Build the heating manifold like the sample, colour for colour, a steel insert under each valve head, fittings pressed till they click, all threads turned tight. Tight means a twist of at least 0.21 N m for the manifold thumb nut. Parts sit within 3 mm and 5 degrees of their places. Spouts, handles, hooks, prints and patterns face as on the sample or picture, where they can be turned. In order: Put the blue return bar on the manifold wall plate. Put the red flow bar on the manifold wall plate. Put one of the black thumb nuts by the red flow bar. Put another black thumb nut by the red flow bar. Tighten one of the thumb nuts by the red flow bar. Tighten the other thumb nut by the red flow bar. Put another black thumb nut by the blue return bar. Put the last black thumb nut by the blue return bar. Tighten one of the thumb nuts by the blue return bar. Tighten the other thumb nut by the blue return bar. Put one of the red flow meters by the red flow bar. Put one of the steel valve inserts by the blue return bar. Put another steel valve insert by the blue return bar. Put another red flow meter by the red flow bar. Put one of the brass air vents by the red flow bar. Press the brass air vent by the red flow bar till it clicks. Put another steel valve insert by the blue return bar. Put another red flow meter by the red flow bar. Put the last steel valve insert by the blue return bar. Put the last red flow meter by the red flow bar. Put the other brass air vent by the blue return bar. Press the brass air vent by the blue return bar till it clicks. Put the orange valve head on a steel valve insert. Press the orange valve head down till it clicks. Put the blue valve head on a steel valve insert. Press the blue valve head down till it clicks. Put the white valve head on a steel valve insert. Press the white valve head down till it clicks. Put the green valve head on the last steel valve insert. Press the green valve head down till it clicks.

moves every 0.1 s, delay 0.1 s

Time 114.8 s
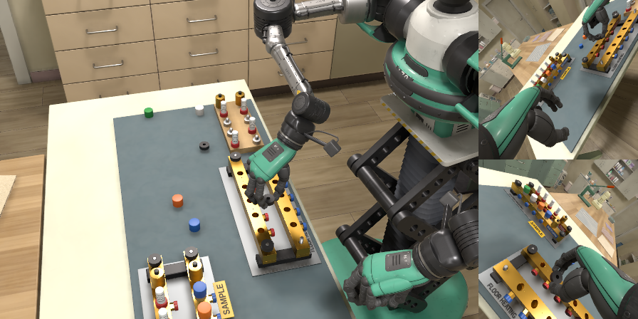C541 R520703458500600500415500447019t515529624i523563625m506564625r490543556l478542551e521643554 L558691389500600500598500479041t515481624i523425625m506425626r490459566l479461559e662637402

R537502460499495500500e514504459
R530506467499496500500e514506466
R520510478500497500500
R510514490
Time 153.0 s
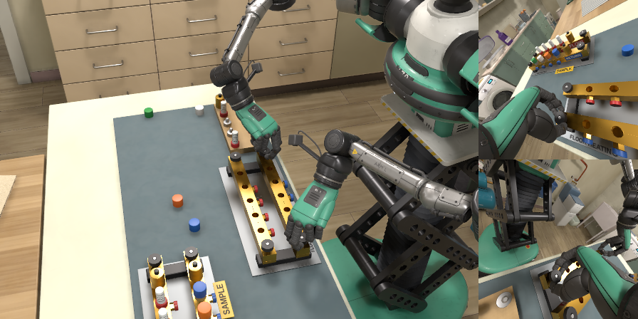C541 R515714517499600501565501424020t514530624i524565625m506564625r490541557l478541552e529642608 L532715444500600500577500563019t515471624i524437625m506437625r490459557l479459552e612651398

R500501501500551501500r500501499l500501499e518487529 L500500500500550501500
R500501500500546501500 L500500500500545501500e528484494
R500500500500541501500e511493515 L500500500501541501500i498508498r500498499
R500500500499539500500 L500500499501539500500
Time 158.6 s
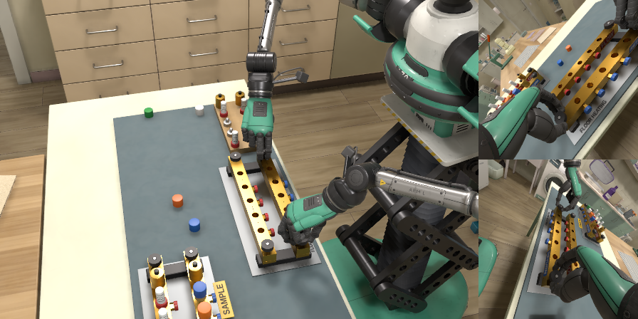C541 R515714517500600500480500402019t514530624i524565625m506563625r491540558l479540552e536638619 L533716445501600499598499478019t516471624i525438625m506436625r490459558l478459553e625644395

R500499499500540500500 L500499499501539501500
R500499499500541501500r500502499l500501499 L500500499500540501500
R500499499500543501500 L500499500500543501500
R500499499500547501500 L500499500500546501500
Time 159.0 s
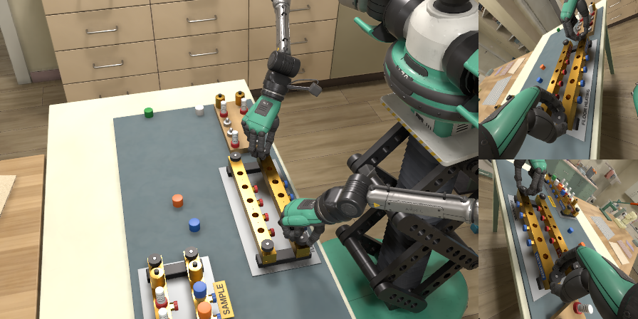C541 R515714517501600500437500422019t514530624i524565625m506563625r490541557l478541552e536641618 L533716444500600500577499436019t516471624i525438625m506436626r490458556l478458551e623643395

R500499498500551501500e477513463 L500499500501550500500
R500499498501556501500 L500499500501556500500
R500499498501561501500e475518442 L500499500501561500500
R500499498501564501500t504515496i499495499m500494498r500501499 L500499501500564501500
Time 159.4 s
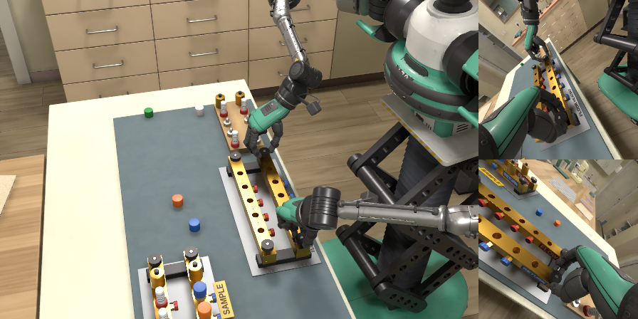C541 R516715517501600499400501490019t513529624i524564625m506562625r490542556l478541551e525649600 L533716444500600500509500400019t516471624i525439625m506436626r490458556l478458551e606648399

R500499498501564500500t503510498i499497499m500496499r500501500e484508440 L499499501500564501500t499490498i498505499m500505498r500499500e447501524
R500500499501564500500t501503500i500499500m500499500r499500500e486489442 L499500501500564501500t500498500i500501500m500501500r500499500
R500499499501551500500t501499500i500501500m500500499r500499500e489473453 L499499501499550500500t499500500i500499500m500499500r500501500
R500499499501513500500t501498500i500502500m500501500 L499499501499508499500t499501500i500499500m500498500r500501500
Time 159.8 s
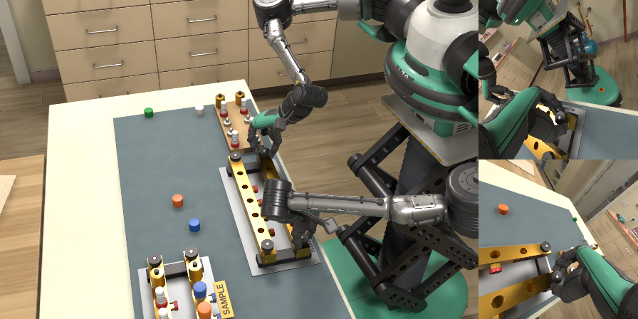C541 R515715517500600499429501570021t512528624i523564625m506564626r490543556l478541551e520647579 L533716444499600501430500429020t518473625i524438626m506437626r490457556l478458551e588648408

R500499499501475500500t502498500i500502500m500501500e498478507 L500500500499466499500t498501500i500498500m500497500
R501499500501455499500t502498500i500503500m500502500 L501500499499444499500t499502500i500498500m500497500
R501499500501451499500t501495500i500505500m500507499r500499502l500499501e504480532 L501499499499441500500t500506499i500492499m500493500r500501502l500501501e547497476
R501499501500451500500t501496500i500505500m500508499r500499504l501497503 L501499499500440500500t499507499i499492499r500502503l501503503
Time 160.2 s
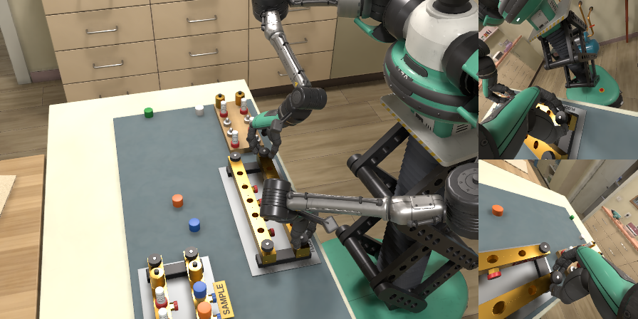C541 R515715517500600499415500552025t513526624i523566625m506566626r490542556l478541551e520641582 L532716444500600500456500410025t516475625i525435626m506434626r490458556l478458551e596649404

R501500501500451500500t501497500l501498505e511483543 L500500500500441500500t499504500i499494500r500501506l501502505
R501500502500453500500m500502500r500499506 L501501500500443500500t499500500i499498500l500501503
R500499501500456500500 L501500500500445500500r500500503l500500502e539488491
R500500501500461499500i500501500r500500504l500501503 L501499500500451500500r500500502l500500502
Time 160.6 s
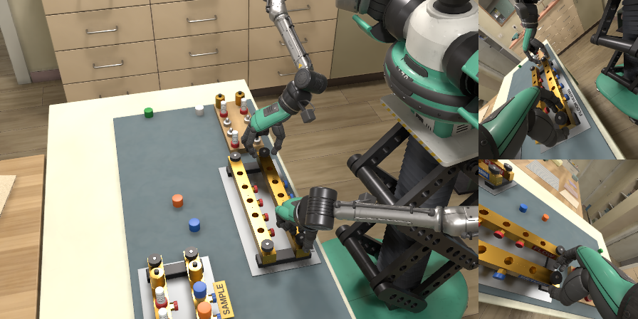C541 R516715517500600500401500487035t514522624i523571625m506573625r490541561l479539555e524635598 L532716444501600499535499406037t515480624i524428625m506428626r491460562l479461555e614647396

R500500500500465499500r500500502l500500503 L500499500500457501500r500500502
R500500501500467499500r500500502l500500502e517503528 L500500501500460500500
R499500501500467499500t501500500l500500502 L500500501500460500500r499500502l500500502
R499500501500467499500e514504521 L500500501500459500500
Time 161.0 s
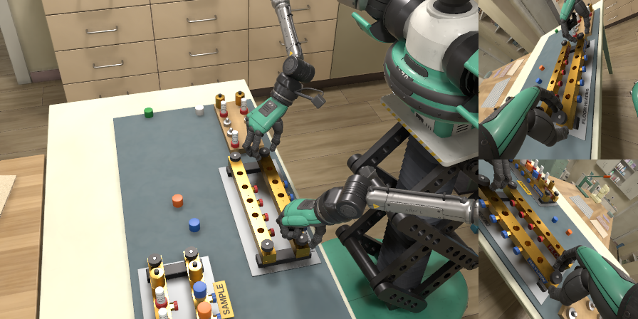C541 R516714517500600500421500439036t514522624i524572625m506573625r490540565l479539558e530634611 L533716444501600500584499445035t515479624i524428625m506428626r491460564l478461557e624643395

R500501501500467499500 L500500500500459500500r500500502
R500500501500467499500 L499499500500460500500r500500501l501500501
R499500500499467500500 L499499499500460501500
R499500500499468500500 L499500499500461500500
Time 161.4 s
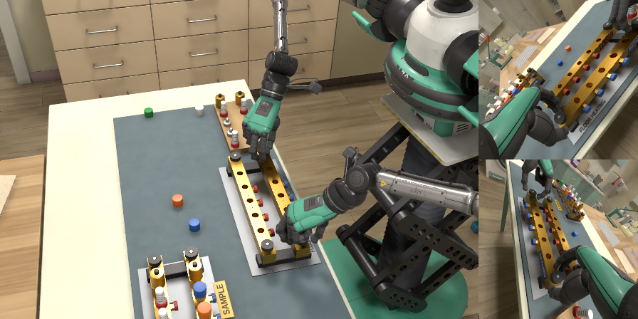C541 R516714517501600501461501408036t515522624i524572625m506573625r490540566l478539560e534632616 L533715445501600500600499504035t515479624i524428625m506428626r490460566l479461559e622646395

R499500500500469500500 L499500500500462500500
R500499500500469499500e496507496 L499499500499462499500
R500499500500468499500e497522499 L500500500499462499500
R501500501500463499500 L500500500500456499500
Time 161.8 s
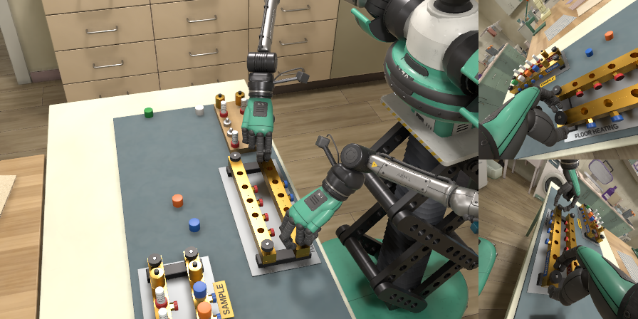C541 R515714517500600500503500400036t515522624i524572625m506573625r490540566l478539560e533634615 L532715444500600501584500555035t515479624i524428625m506428626r490460566l479461559e611650398

R500499500499456499500 L500500501500448499500
R500500499499452499500 L501501501500442498500e452520526
R500500499499450499500t500501500m500499500 L500501501500440498500t500499500i500501500m500503499e452508527
R499500499499450500500t500504500i500496500m500496500 L500500500500440498500t500496500i500504500m500506499e455493525
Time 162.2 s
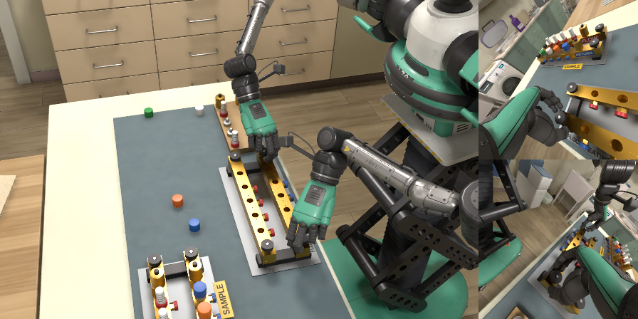C541 R515714517500600500559500419036t515522624i524572625m506573625r490540566l478539560e527639605 L532715445499600501527499596035t515479624i524428625m506428626r490460566l479461559e594656407

R500500500500452500500 L500499500499442498500e460480522
R500499500500467500500t500504500i500496500m500496500 L500498500499459498500t500496500i500504500m500505500e474482515
R500499500500485500500t500503500i500496500m500496500 L500498500500481499500t500496500i500504500m500504500
Rt500503500i500496500m500496500 L501500501501495499500i500504500m500504500
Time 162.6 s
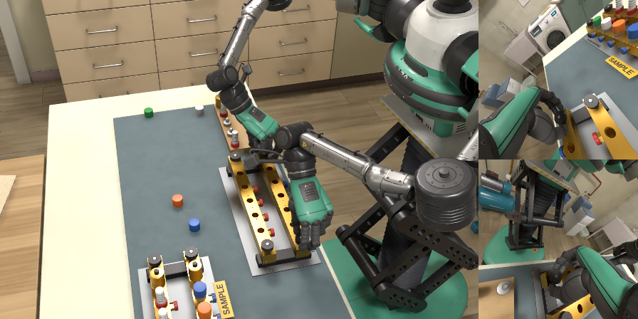C541 R515714517500600499592500462027t515526624i524568625m506568625r490540566l478539560e523641595 L532715444499600499462500592026t515474624i524432625m506434625r490460566l479461559e583651413

Rt500503500i500499500m500496500 Lt500497500i500504500m500499500
R500500500501500500500t500503500i500502500m500496500 Lt500501500i500504500m500499500
Rt500501500i500499500m500499500 Lt500498500i500501500m500502500
Rt500506498i500496499m500497498r500500499l501500499 Lt500492498i499503499m500506498r500500498l500500499
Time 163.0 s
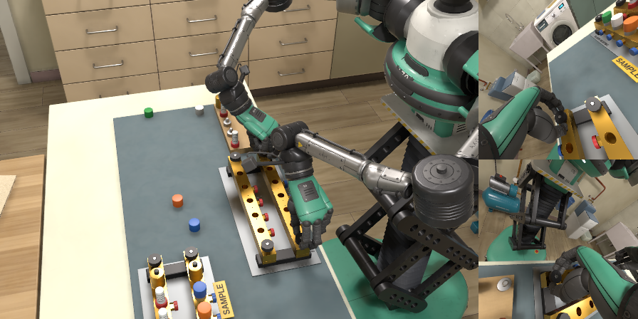C541 R515714517500600500593500463023t515528624i524567625m506565625r490540566l478539560e522641594 L532715444500600500460500592023t515473624i524435626m506434625r490460566l479461559e583651413

R500500501500509500500t501513496i499492498m500494497r500500497l501500497 L501500501500509500500t501489497i499505498m500507498r500500497l500500497e501491497
R501500501500529501500t501517495i499491498m500492497 L501500501500530500500t501487496i499507498m499507497l501500497e506479491
R501500501500548501500r500500497 L501499500500549501500t501485496i499508498m499508497r500500497
R501500502500558501500t502518495i499491498m499491497r500500497l500500498e521492545 L500499500500557501500t501482494i499510497m499509496r500500497l501499498e527479478
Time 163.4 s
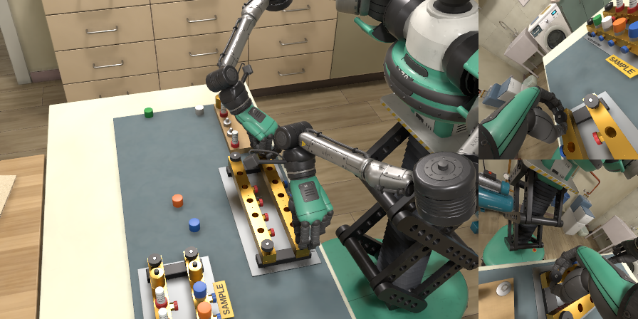C541 R515714517500600500581500441020t515530624i524565625m507565624r490540563l479540557e526640603 L532715444500600500485500599020t516471624i524435625m506436625r490460563l479461557e586645409

R501500501500557501500t503520493i498490497m499490496l500500498 L500499501500556501500t501480493i499511496m500510496l500500498
R501500500500549501500t504522492i498489496m499488495r500500497l500500498 L500499500500548500500t501478492i498513496m500511495r500500497l500500498
R501500500500541500500t505523491i498488496r500500497l500501498e513487519 L500499500500541500500t501477492l500500498
R500500500500537500500l500501498 L500499500500537501500r500499497l500499498
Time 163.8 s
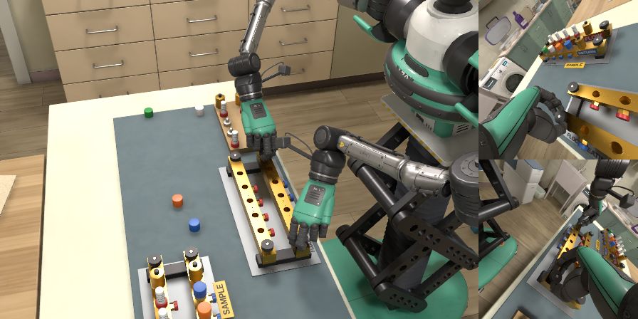C541 R515714517500600501527501404019t514531624i524564625m506564624r491540560l479540555e532637613 L533715444500600500549500587019t516470624i524435625m506437625r490460561l479461554e595641403

R501500500500536500500r500501498l500501498e508498510 L500499500500536501500l500499498
R501500500500535501500e509512513 L500499500500535501500
R501500500500536501500l500501498e507519509 L500499500500535500500r500499498l500499499
R500500500500539501500r499501499 L500499501501538500500
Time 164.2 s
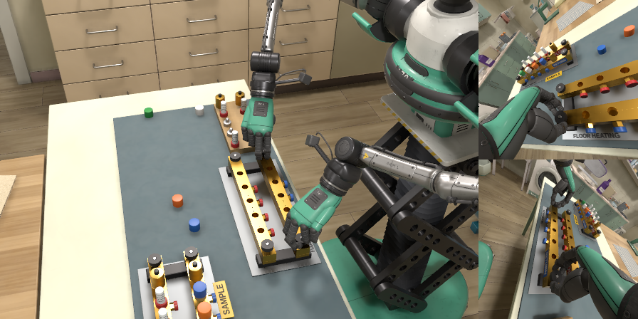C541 R515714517500600500472500404018t514531623i524564625m505564624r491541557l478541552e536638619 L533716444500600500588500548018t517470624i523435625m506437624r490459558l479460552e612638397

R500499500500543501500 L500499501501542500500
R500499499500545501500 L500500501501544501500t498477491i499514495m500510496r499499499l500499499
R500499499500542501500r500502499 L501500502501541501500
R499499500500538501500 L501499502501538501500t494478491r500498499e507492500
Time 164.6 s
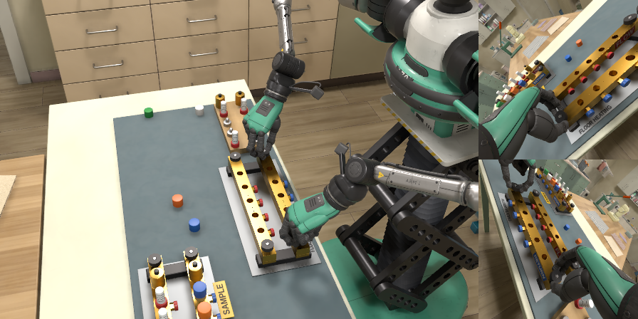C541 R516714517500600500424500434018t513531623i524564625m505564624r490541557l478542551e533643615 L533716444501600500600499493017t521469624i524435625m505439624r490458556l478458551e622637395

R499499500500536501500 L501499503500536500500
R500499500500535501500t508524492e483509469 L500499503500535500500t491479492r500499500
R500499500501535500500 L501499503500535500500e492502501
R499499500501535500500t511524492i497489497m500489496 L501499504501535500500t488479492m501507497e491512501
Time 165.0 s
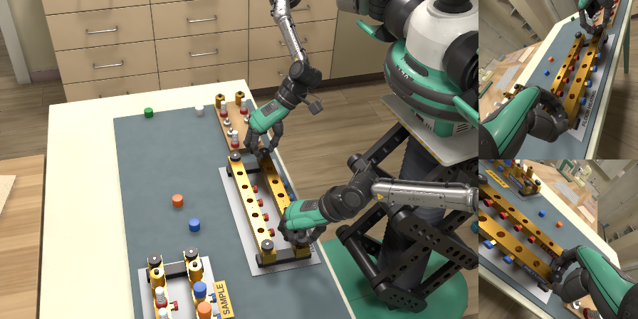C541 R516715517500600499403499477018t510531623i525563625m506564624r490543556l478542551e527647605 L532716443500600499585499448015t523468623i524435625m505440624r490457556l478458551e621635395

R500499500501531500500 L502499504501532500500e492516501
R500499500501519501500t514524491 L502499505501521500500t485479491i498515495
R500499501501508500500 L503499505t483479491m501504498
Rt517524491m499488495
